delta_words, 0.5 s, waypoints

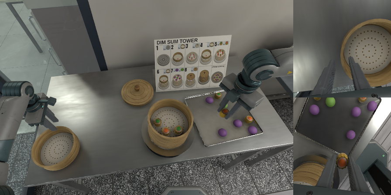R 310 584 332, 0 100 -1, 53 -1 -85, 28. L -445 705 341, 0 100 0, 16 0 -99, 34. Base. Camera 802, -1 82 57, 100 1 0

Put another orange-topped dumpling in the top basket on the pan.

R left 162 up 2 away 5 cw 24 close 1 L right 0 tipaway 0 B500500500
